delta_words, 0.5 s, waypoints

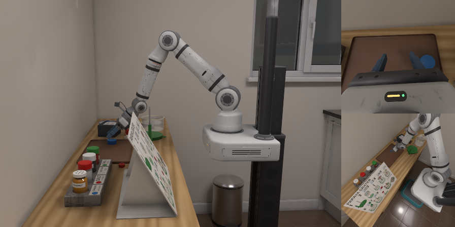R -323 430 1589, -71 69 -11, -15 1 99, 64. Base. Camera 513, 0 19 98, 100 -1 0

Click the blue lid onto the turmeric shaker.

R right 10 down 14 away 96 cw 10 B500500500
